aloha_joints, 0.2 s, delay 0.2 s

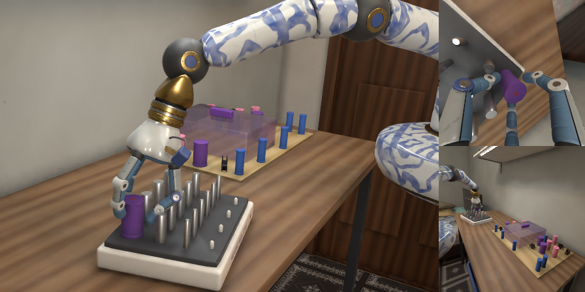R joints -55 71 -10 41 20 48 14, 492 595 92, 13 35 -93, 86 42 29, 44, tips 0 -30 146, 26 15 146, -26 15 146. Torso joints 544. Base. Camera 36 1164 445, 45 -84 -31, -87 -49 6
[-0.963, 1.239, -0.173, 0.715, 0.357, 0.843, 0.249, 0.31, 0.000, -0.030, 0.146, 0.026, 0.015, 0.146, -0.026, 0.015, 0.146, 0.544, 0.000, 0.000, 0.000]

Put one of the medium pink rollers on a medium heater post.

[-0.964, 1.232, -0.174, 0.712, 0.355, 0.853, 0.252, 0.32, 0.000, -0.031, 0.146, 0.026, 0.015, 0.146, -0.027, 0.014, 0.146, 0.544, 0.000, 0.000, 0.000]
